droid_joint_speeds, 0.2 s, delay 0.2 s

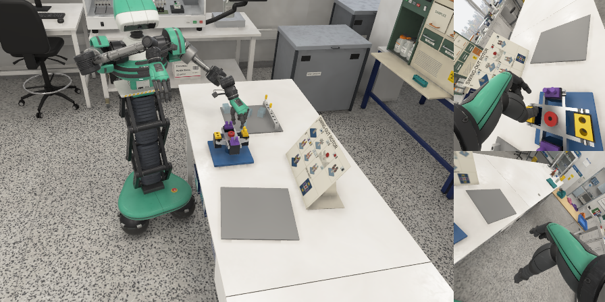R joints 106 23 -77 80 -110 91 -125, 556 -44 454, 0 0 -100, 100 0 0, 96, tips 15 -12 123, 21 106 124, 4 106 125, -13 107 122, -28 104 102. L joints 46 39 -27 88 29 -83 34, 599 325 217, 1 1 -100, -96 -29 -1, 21, tips 15 -22 125, 15 -72 126, 6 -42 70, -10 -40 61, -22 -40 55. Torso joints 415. Base. Camera 1930 -483 1245, -69 39 -61, 46 89 5

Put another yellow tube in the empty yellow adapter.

[0.00, 0.00, 0.00, 0.00, 0.00, 0.00, 0.00, 0.00, 0.000, 0.000, 0.000, 0.000, 0.000, 0.000, 0.000, 0.000, 0.000, 0.000, 0.000, 0.000, 0.000, 0.000, 0.000, -0.65, 0.53, 0.47, 0.29, 0.35, 0.24, -0.07, 0.77, 0.000, 0.000, 0.000, 0.000, 0.000, 0.000, 0.000, 0.000, 0.000, 0.002, 0.002, 0.007, 0.000, 0.000, 0.000, 0.000, 0.000, 0.000, 0.00]
